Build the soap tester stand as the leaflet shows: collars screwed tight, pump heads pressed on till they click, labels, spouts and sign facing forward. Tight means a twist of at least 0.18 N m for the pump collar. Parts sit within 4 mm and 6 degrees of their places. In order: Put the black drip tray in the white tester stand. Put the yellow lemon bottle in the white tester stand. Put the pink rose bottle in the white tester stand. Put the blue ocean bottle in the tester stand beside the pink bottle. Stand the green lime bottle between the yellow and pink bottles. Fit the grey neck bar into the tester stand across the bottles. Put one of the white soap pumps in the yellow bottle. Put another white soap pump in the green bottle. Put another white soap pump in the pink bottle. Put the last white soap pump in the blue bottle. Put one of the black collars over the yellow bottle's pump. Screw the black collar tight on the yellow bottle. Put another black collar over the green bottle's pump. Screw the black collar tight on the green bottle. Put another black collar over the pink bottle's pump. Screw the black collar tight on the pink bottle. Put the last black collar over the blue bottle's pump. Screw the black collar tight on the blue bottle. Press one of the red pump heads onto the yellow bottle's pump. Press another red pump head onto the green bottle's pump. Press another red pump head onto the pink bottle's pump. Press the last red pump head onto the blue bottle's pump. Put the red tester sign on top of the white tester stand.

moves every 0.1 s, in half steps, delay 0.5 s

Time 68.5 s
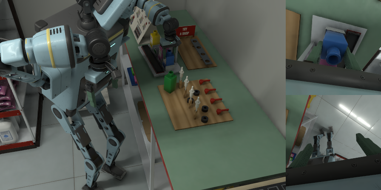C542 R466667436500600499445500417110e390616420 L540747613501600499405501469051e485670664

L498470499
L500448485500510500500
L501430461500524500500
L500440431500542500500e544512492
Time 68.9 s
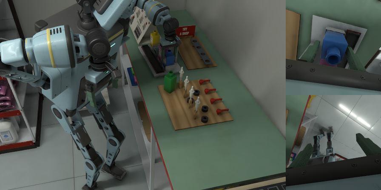C542 R466667436500600499445500417110e390616420 L540747613501600499405501470067e485670664

L498468400500562500500e585518477
L500490379500576500500e616518461
L500498370500582500500
L497500371500582500500
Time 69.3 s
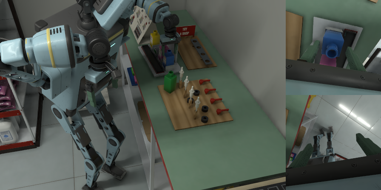C542 R466667436500600499445500417110e390616420 L540739611501600499403501475067e484670665

L497500377501576498500
L497502402501562498500
L499500435500540500500
L499500465499522502500
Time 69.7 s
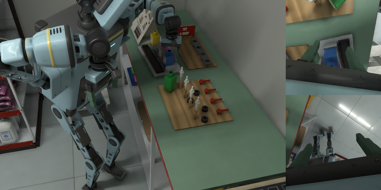C542 R466668436500600499445500417110e390616420 L540732588501600499403501523067e501673660

hold
hold
hold
hold
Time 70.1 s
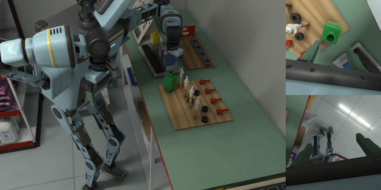C542 R466667436500600499445500417110e390616420 L539732564501600499428501569067e527677643

L498508499
L498518499
L500536500
L500552500
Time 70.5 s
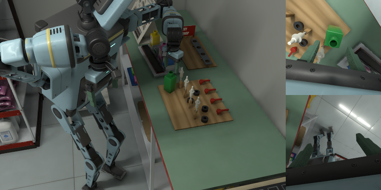C542 R466667436500600499445500417110e390616420 L539732562501600499432501573067e530678639

L500558500
L500554500
L500540500
L500524500501500498500
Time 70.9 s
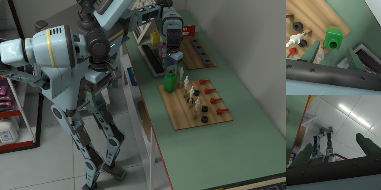C542 R466667436500600499445500417110e390616420 L539735562501600499432501573067e530679639

L502512501
hold
hold
hold
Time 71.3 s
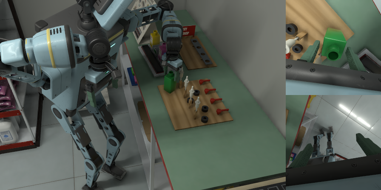C542 R466667436500600499445500417110e390616420 L539747561500600499432501573067e531681639

L500498500500500500460
L500498500500500500460
L500500500500500500460
L500500500500500500460
L500500500500500500490
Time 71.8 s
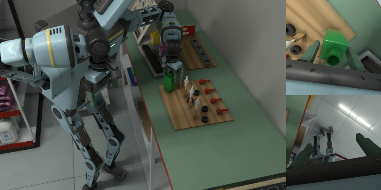C542 R466667436500600499445500417110e390616420 L539749561501600499432501573067e531682638

L500500500500500500490
L499490502500500500490
L499474502500498500500
L500448515500486500500
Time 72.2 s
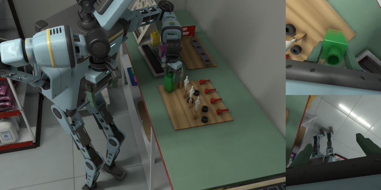C542 R466667436500600499445500417110e390616420 L539749562501600499432501573051e531682638

L500420537499468502500
L497400564499446502500
L497394592499424502500
L494400610499408502500e392478572
L491412615501402503500e386492566
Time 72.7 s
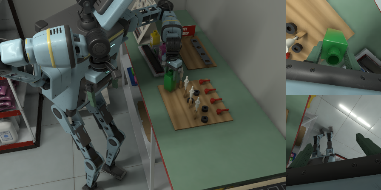C542 R466667436500600499445500417110e390616420 L539745562501600499430502572051e531682639

L491438617501400503500e385500552
L490468619501400503500e381500542
L487488620502400501500e379498532
L483498621502400501500e378474519
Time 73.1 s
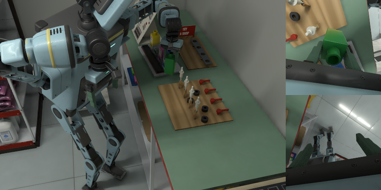C542 R466667436500600500445500417110e390616420 L538723579501600499405501532051e517674651

L483500621501400503500e386470509
L482500618502402501500e400480500
L479500615502402501500e413490496
L479500615502402501500e425490493
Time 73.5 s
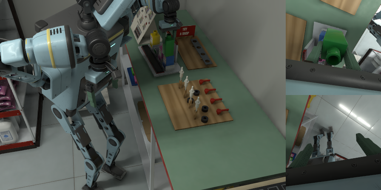C542 R466668436500600500445500417110e390616420 L536712604501600498409500458051e491673663

L479516604502414501500e441494491
L481540583502430501500e456502492
L486564555502452501500e472512495
L493586527502476501500e486520498
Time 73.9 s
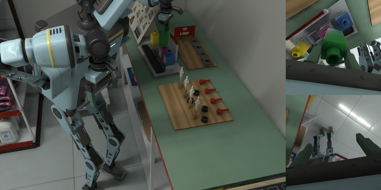C542 R466667436500600500445500417110e390616420 L532712631501600499463499407051e466669666

L496586509500490500500e496522500
L499562502e497516501
L500536500e500508500
L500514500e500504500
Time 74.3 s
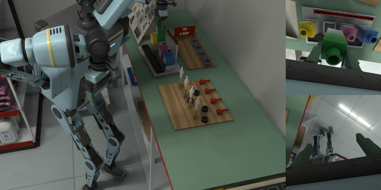C542 R466667436500600499445500417110e390616420 L528718651500600499523499403051e452668664

hold
hold
hold
L502506501502502501500
